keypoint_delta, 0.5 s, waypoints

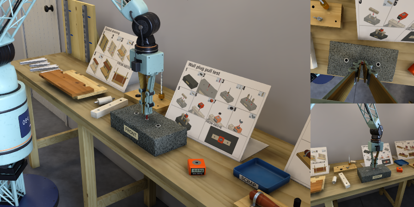R -30 643 1453, 0 100 0, 60 0 -80, 8. Base. Camera 766, 0 39 92, 100 -1 0

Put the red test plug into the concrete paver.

R500524500495501508507501492 B500500500
